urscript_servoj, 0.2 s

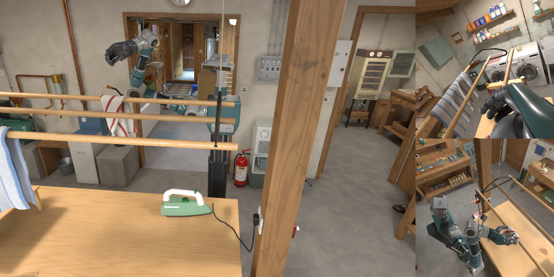R joints 152 71 -79 98 -125 113 -74, 381 -469 804, 89 0 -45, 0 -100 0, 38, tips 15 20 124, 21 73 126, 4 73 125, -12 74 122, -28 76 109. Torso joints 842. Camera 1446 16 939, -90 -6 -42, -8 100 2
servoj([2.6507, 1.2472, -1.3840, 1.7095, -2.1815, 1.9737, -1.2970])
rq_move(154)
set_thumb([0.015, 0.020, 0.124])
set_index([0.021, 0.073, 0.126])
set_middle([0.004, 0.073, 0.125])
set_ring([-0.012, 0.074, 0.122])
set_little([-0.028, 0.076, 0.109])
set_torso([0.842])

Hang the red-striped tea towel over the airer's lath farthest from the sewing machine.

servoj([2.6494, 1.2442, -1.3856, 1.7055, -2.1813, 1.9752, -1.3000])
set_index([0.021, 0.074, 0.125])
